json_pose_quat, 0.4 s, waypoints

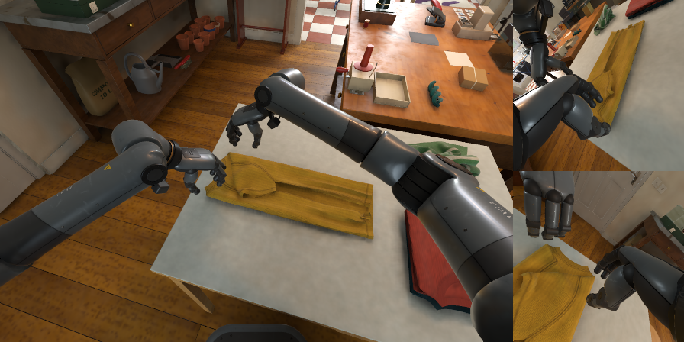R 635 33 844, -2 -1 -100, 31 95 -1, 44, tips 17 17 123, 26 77 125, 6 77 125, -15 77 121. L 484 129 837, -1 0 -100, -53 85 1, 44, tips 17 -17 124, 26 -77 124, 6 -77 125, -15 -77 121. Base. Head 0 52. Camera 125 0 1353, 62 0 -79, 0 -100 0
{"right": {"position": [0.635, 0.033, 0.844], "rotation": [0.009, -0.154, -0.988, 0.006], "gripper": 0.044, "thumb": [0.017, 0.017, 0.123], "index": [0.026, 0.077, 0.125], "middle": [0.006, 0.077, 0.125], "ring": [-0.015, 0.077, 0.121]}, "left": {"position": [0.484, 0.129, 0.837], "rotation": [0.002, 0.276, -0.961, -0.003], "gripper": 0.044, "thumb": [0.017, -0.017, 0.124], "index": [0.026, -0.077, 0.124], "middle": [0.006, -0.077, 0.125], "ring": [-0.015, -0.077, 0.121]}, "base": [0.000, 0.000, 0.000], "head": [-0.001, 0.906]}

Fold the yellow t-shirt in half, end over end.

{"right": {"position": [0.639, 0.052, 0.815], "rotation": [0.008, -0.154, -0.988, 0.005], "thumb": [0.017, 0.016, 0.123], "middle": [0.006, 0.077, 0.124]}, "left": {"position": [0.504, 0.116, 0.817], "rotation": [0.002, 0.044, -0.999, 0.001], "thumb": [0.017, -0.016, 0.124]}, "head": [0.001, 0.906]}
